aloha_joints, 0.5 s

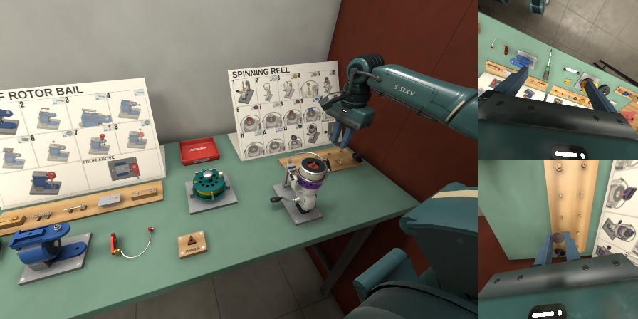R joints 89 82 -82 83 -93 96 -88, 411 -556 107, 0 -4 -100, 100 -3 1, 23. L joints -9 132 29 91 133 -102 20, 379 365 354, 0 0 -100, 0 100 0, 110. Torso joints 304. Base. Head -29 38. Camera 105 -42 445, 69 -38 -62, -48 -88 0
[-0.158, 2.301, 0.507, 1.596, 2.316, -1.775, 0.357, 1.00, 1.551, 1.436, -1.435, 1.453, -1.623, 1.682, -1.529, 0.21, 0.304, 0.000, 0.000, 0.000, -0.504, 0.667]

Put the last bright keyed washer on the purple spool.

[-0.158, 2.301, 0.507, 1.596, 2.316, -1.775, 0.358, 1.00, 1.621, 1.485, -1.324, 1.840, -1.521, 1.865, -1.418, 0.13, 0.304, 0.000, 0.000, 0.000, -0.503, 0.667]
